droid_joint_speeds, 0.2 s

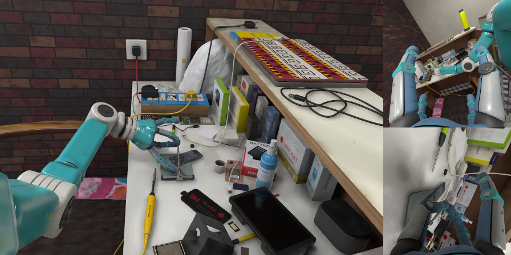R joints 48 2 33 55 102 73 -74, 580 -531 51, 10 -90 -42, -47 -42 78, 0, tips 0 -4 120, 75 0 122, 0 6 122, -81 0 119. L joints 37 45 -15 136 -82 46 -86, 335 64 347, 8 -99 -7, -95 -10 30, 126, tips 0 73 123, 73 0 123, 0 -73 123, -73 0 123. Torso joints 382. Camera -131 -443 528, 85 -16 -51, -14 -99 7

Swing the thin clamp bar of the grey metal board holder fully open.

[-0.10, 0.03, -0.16, 0.19, 0.19, 0.05, -0.06, 1.00, 0.000, 0.000, 0.000, 0.000, 0.000, 0.000, 0.000, 0.000, 0.000, 0.000, 0.000, 0.000, 0.01, 0.00, 0.01, 0.01, 0.00, 0.00, 0.01, 0.00, 0.000, 0.000, 0.000, 0.000, 0.000, 0.000, 0.000, 0.000, 0.000, 0.000, 0.000, 0.000, -0.003]
